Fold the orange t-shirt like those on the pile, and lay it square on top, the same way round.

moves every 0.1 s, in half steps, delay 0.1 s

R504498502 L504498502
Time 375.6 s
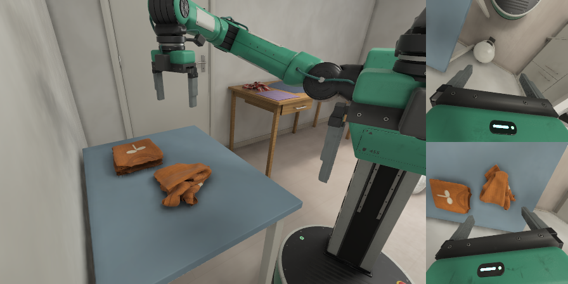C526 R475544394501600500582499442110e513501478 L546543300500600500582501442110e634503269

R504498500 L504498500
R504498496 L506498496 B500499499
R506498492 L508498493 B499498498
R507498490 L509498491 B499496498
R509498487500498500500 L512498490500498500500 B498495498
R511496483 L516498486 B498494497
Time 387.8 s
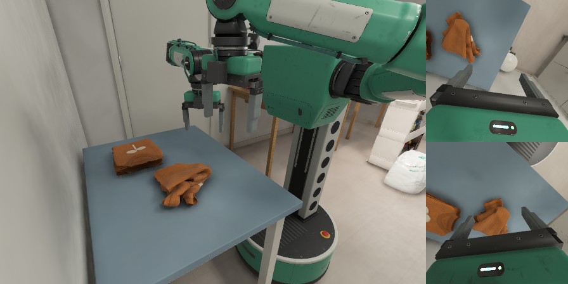C526 R493575420503600499597497475110e461518509 L507543358500600501570501428110e593511330

hold
R501498503502500501500
hold
hold
hold
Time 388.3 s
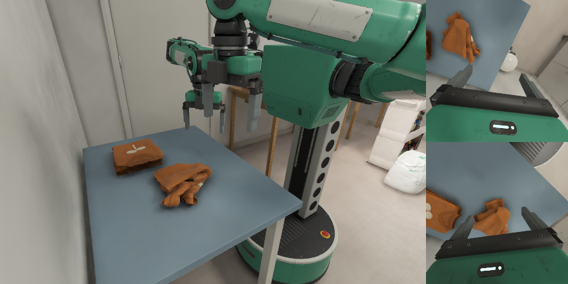C526 R493575420500600500597500477110e461517508 L507543358500600501570501428110e593511329

hold
R503498504
R502498505
hold
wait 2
R500506500500500500493 L491512504500502500493
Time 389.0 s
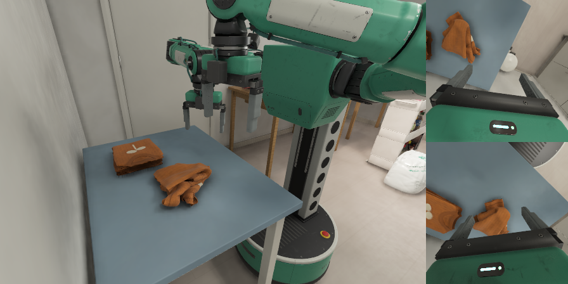C526 R493575420500600500597500477110e461517508 L507543358500600501570501428110e593511329

R501514498500498500486 L480528508500504500487
R501520498 L470540510500504500500
R499522497497498501492 L468544511500506500480
R500526496 L465548512500506500500
R502528496500498500493e500512491 L462554510498508499493
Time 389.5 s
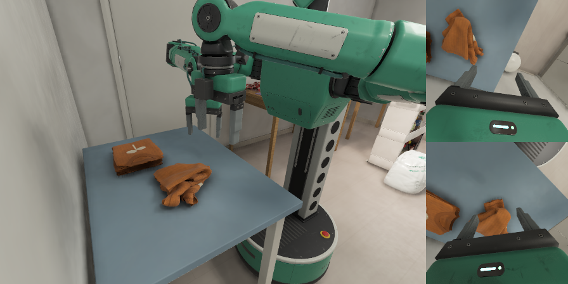C526 R493580419500600500598500478088e461519507 L500552359500600501567501425090e589514330

R502530496 L459558511497508501500
R500532496500498500493 L458560512499508502493
R500534496 L455560513499508502500
R500532496500496500493 L453562512500508500493
R500532496 L455562513500508500500
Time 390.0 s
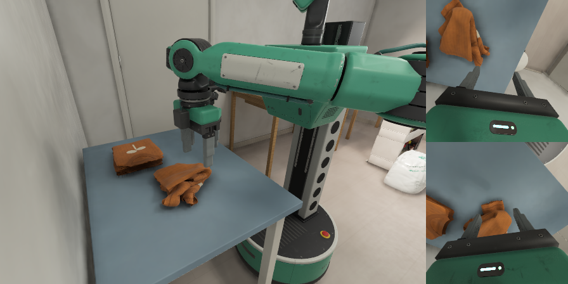C526 R493589417500600500598500480068e461524505 L488569362500600500561500421070e578521334

R500532496499498502492 L456560511499508502494
R500532496497498501500 L458558512499506502500
R500530496498496499493 L461556512500506500493
R500526496 L463550511500506500500
R502524496500498500493e502508492 L467546508499506502493
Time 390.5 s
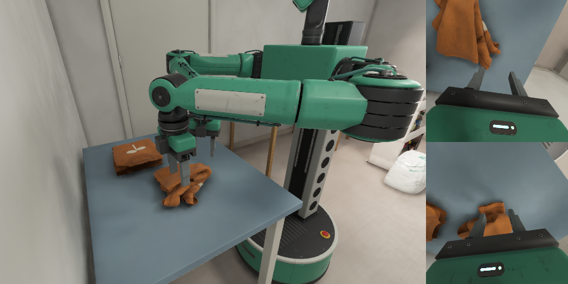C526 R492598416500600500599500483052e461529503 L476585364501600500556500417056e567529339

R502520496e503504490 L471538508499506502500e469514522
R501516498e502510492 L476532508e474512520
R502508501 L487516504499502502500
R502502501
hold
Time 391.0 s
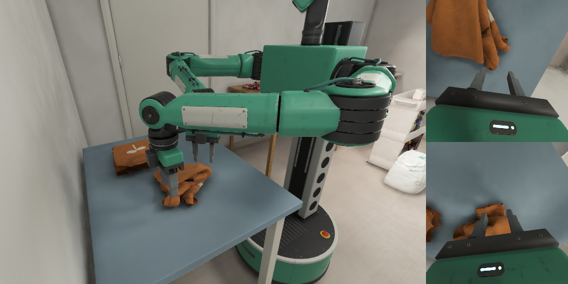C526 R492602415500600500599500484045e461531502 L470594366500600500553500415049e561533344

R502498501 L502496501500500500500
hold
hold
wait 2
L504496502
hold
